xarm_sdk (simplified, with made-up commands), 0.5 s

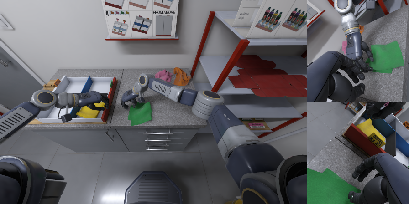R 528 148 47, 0 1 -100, -3 100 1, 27, tips 15 26 125, 23 68 126, 7 68 126, -10 40 66, -21 39 60. L 453 262 143, 16 -21 -97, -59 76 -26, 5, tips 15 -39 123, 23 -58 125, 6 -59 125, -10 -40 66, -21 -39 59. Base. Head 0 52. Camera 109 2 635, 61 0 -79, 0 -100 0
right.set_servo_cartesian([527.7, 147.7, 47.2, 179.7, 0.0, -178.1])
right.set_gripper_position(241)
right.move_thumb(14.5, 26.0, 124.9)
right.move_index(23.4, 68.1, 125.8)
right.move_middle(6.6, 68.3, 125.5)
right.move_ring(-9.7, 40.2, 66.1)
right.move_little(-21.1, 39.0, 59.6)
left.set_servo_cartesian([453.3, 262.0, 142.7, -165.0, -0.1, -142.2])
left.set_gripper_position(44)
left.move_thumb(15.3, -38.6, 122.9)
left.move_index(23.3, -58.0, 124.8)
left.move_middle(6.2, -59.1, 124.8)
left.move_ring(-9.8, -40.1, 65.7)
left.move_little(-20.9, -39.3, 58.9)
base.move(0.0, 0.0, 0.0)
head.move(0.0, 52.0)

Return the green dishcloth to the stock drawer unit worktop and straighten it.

right.set_servo_cartesian([529.0, 148.8, 42.6, 179.6, 0.1, -178.2])
right.set_gripper_position(282)
right.move_thumb(15.5, 22.7, 124.9)
right.move_index(23.4, 70.3, 125.8)
right.move_middle(6.6, 70.5, 125.5)
right.move_ring(-9.8, 39.5, 66.1)
right.move_little(-20.6, 39.0, 59.6)
left.set_servo_cartesian([453.4, 262.2, 142.5, -165.0, -0.2, -142.2])
left.set_gripper_position(42)
left.move_thumb(15.2, -35.4, 124.3)
left.move_index(23.3, -57.6, 125.9)
left.move_middle(6.2, -58.2, 125.5)
left.move_ring(-9.8, -39.9, 66.7)
left.move_little(-20.9, -39.3, 59.9)
